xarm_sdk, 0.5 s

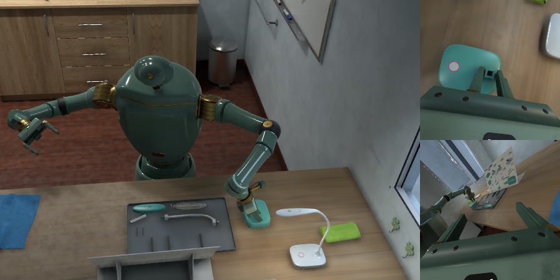R 405 -424 193, 52 85 -7, 77 -50 -40, 110. L 535 497 52, -12 49 -86, 96 28 3, 27. Base. Camera 1839 398 1494, -77 -7 -63, -13 99 5
right.set_servo_cartesian([404.6, -424.1, 193.2, -100.1, -66.1, -21.9])
right.set_gripper_position(850)
left.set_servo_cartesian([535.4, 497.1, 51.6, 178.1, -30.4, 107.3])
left.set_gripper_position(209)
base.move(0.0, 0.0, 0.0)

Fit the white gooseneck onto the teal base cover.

right.set_servo_cartesian([404.8, -424.3, 192.7, -100.0, -66.0, -21.9])
left.set_servo_cartesian([535.1, 494.2, 72.5, 178.4, -30.6, 107.2])
left.set_gripper_position(202)
base.move(-0.1, 0.0, 0.0)
